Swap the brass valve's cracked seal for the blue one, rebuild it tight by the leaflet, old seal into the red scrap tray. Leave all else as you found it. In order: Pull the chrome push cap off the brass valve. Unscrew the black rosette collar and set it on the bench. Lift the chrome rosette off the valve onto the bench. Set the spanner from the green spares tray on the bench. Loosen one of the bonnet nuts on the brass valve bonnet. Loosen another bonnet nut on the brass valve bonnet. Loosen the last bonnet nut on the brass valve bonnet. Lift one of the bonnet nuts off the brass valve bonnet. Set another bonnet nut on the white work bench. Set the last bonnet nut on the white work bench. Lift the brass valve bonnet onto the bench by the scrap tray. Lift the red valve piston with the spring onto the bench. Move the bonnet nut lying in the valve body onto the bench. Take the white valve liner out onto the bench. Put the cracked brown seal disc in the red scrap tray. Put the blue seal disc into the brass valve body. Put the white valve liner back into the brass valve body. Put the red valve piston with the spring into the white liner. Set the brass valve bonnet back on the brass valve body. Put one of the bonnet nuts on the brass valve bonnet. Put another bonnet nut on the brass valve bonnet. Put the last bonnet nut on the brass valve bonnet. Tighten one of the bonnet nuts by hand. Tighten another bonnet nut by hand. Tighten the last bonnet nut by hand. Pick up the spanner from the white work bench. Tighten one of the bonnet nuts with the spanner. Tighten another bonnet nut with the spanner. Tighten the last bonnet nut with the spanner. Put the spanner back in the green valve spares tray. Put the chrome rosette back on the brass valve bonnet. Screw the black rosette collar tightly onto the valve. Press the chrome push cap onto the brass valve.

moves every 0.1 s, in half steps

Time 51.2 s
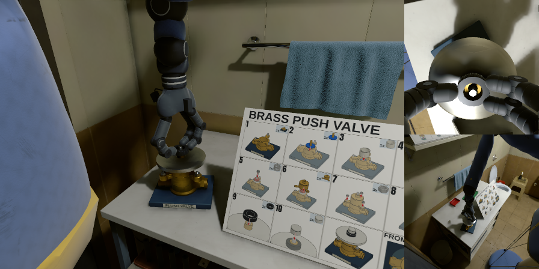C525 R479583406500600500566500575032t500471658i515527660m485526660e542411377

R496472499e536516489
R500468498e528502487
R499472496e510490491
R496480499e503492495
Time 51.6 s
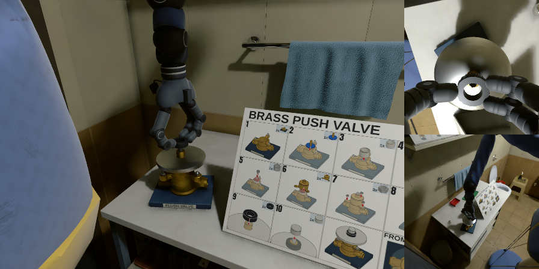C525 R480576406500600501566500575032t500472658i515527660m485526660e547411374

R496490501
hold
R498496500
hold
hold
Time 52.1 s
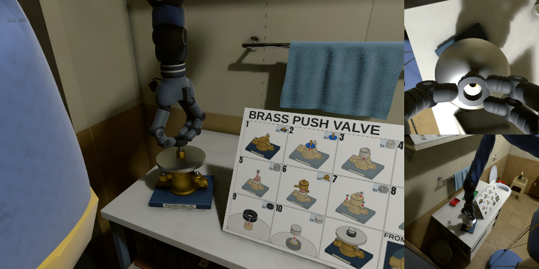C525 R479576406500600500566500575032t500472658i515527660m485526660e547410374

R487490515500502500500
R478484536500506500500
R467482560500510498500
R459486578500512498500
